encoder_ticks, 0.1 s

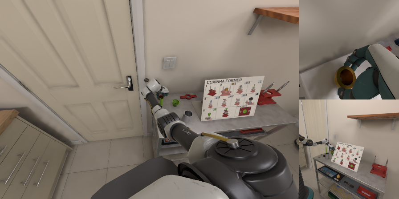R joints 39 8 47 -30 -74 77, 576 -409 37, 0 0 -100, 25 -97 0, 42, tips 15 16 124, 24 73 125, 6 73 125, -10 40 59, -21 40 53. Torso joints 447. Base. Head -27 48. Camera 63 -40 698, 59 -30 -75, -45 -89 0
2486,2138,2579,1706,1203,2919,42,15,16,124,24,73,125,6,73,125,-10,40,59,-21,40,53,447,0,0,2048,1741,2594

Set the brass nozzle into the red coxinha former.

2484,2140,2586,1708,1199,2916,27,16,37,120,23,63,123,6,63,122,-10,42,56,-21,40,52,447,0,0,2048,1741,2594
